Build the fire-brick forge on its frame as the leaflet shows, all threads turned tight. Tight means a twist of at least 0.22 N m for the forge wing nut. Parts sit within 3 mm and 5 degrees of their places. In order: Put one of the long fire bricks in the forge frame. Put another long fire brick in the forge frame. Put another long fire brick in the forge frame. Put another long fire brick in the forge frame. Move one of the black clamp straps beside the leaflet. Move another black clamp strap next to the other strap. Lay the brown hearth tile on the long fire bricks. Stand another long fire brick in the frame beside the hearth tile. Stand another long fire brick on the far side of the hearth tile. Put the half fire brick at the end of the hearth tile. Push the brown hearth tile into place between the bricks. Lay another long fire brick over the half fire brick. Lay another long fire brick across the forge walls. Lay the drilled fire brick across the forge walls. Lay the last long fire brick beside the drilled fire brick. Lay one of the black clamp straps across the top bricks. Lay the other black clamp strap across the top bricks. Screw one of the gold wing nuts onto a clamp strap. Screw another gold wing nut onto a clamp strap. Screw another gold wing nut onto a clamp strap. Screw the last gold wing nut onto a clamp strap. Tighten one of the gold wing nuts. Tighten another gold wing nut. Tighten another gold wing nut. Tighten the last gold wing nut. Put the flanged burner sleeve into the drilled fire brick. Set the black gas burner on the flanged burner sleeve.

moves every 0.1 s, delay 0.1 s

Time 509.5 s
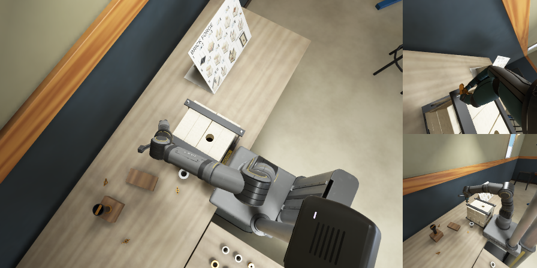C574 R468743322500600500502500600006t513526604i513550606m506538553e540677264

R501500501
Rm500499502
hold
R500502501500500501500
R501505502500500502500
R501507502
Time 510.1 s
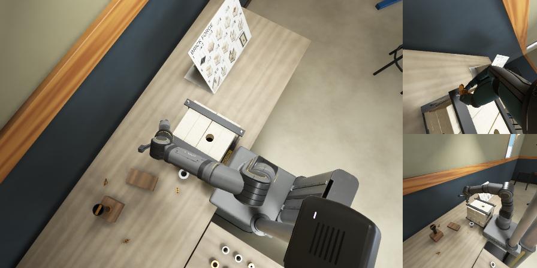C574 R469743323500600500503500600006t513525604i513550605m506537555e539677263

R501506502499500502500
R500505502
R500505501
R500504501
hold
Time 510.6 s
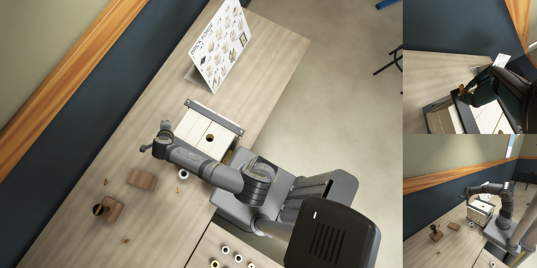C574 R469745323498600499503501600006t513525604i513550605m506537555e540677263

hold
hold
hold
hold
R500500501
R500500502
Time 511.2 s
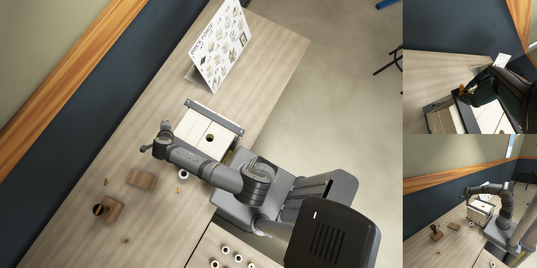C574 R469746323498600499503501600006t513525604i513550605m506537555e539677263

hold
hold
R500500501
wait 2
R500501501
R500502501
R500503501
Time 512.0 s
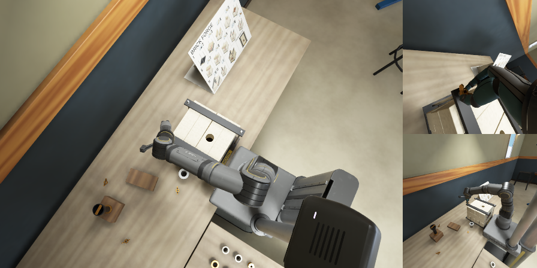C574 R469746323498600499503501600006t513525604i513550605m506537555e539677263

R500503501
R500503501
R500503501
R500504501
hold
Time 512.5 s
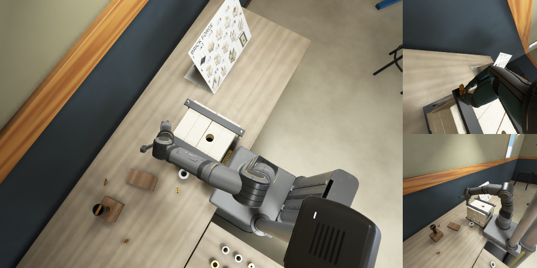C574 R469748323498600499503501600006t513525604i513550605m506537555e539677263

R500502501
Rt501506499i500496500m500500501
hold
R500501501t501507499i501495499
Rt501507498i501493498m500501499
Rt501508498i501492497m500501498
Rt501507498i501494498m500500499
R500498501t500502500i500498500m500499500
R501495498t500499500i500501500m500499501
